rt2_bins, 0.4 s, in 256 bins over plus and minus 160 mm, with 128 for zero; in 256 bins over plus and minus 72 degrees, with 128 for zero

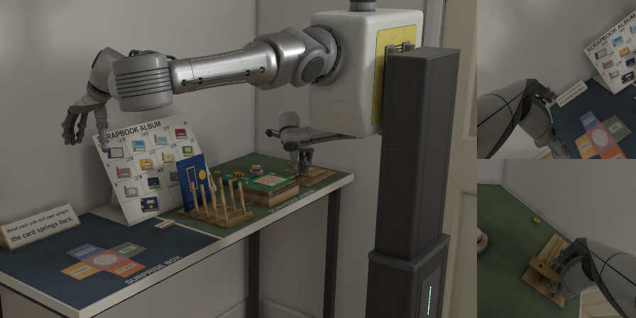R 530 -490 39, 0 0 -100, 4 -100 0, 18, tips 16 36 134, 25 70 135, 6 69 135, -11 45 63. L 574 419 339, 0 0 -100, -100 0 0, 104, tips 9 10 133, 25 -112 135, 6 -113 135, -11 -113 131. Base. Camera -681 1415 766, 59 -75 -29, -79 -62 0

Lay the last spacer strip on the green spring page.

0 129 146 160 131 131 163 249 128 128 128 128 128 128 128 127 127 128 130 127 128 128 128 128 128 128 0 128 128 128 128 128 128 128 128 128 128 128 128 128 128 128
